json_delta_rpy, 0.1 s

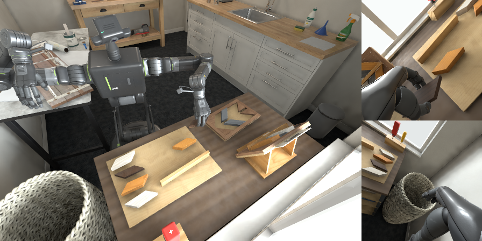R 327 -301 314, 0 0 -100, 100 0 0, 96, tips 15 -12 123, 21 106 124, 4 106 125, -13 107 122, -28 104 102. L 433 388 90, 0 0 -100, -100 -4 0, 33, tips 15 -23 124, 24 -70 125, 6 -71 125, -10 -41 57, -21 -40 52. Base. Camera 1029 107 794, -65 20 -73, 26 96 3

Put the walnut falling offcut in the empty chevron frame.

{"left": {"position": {"x": -3.2, "y": 22.7, "z": 0.2}, "rotation": {"roll": 0.3, "pitch": 0.0, "yaw": -1.8}, "grip": 0.19}}
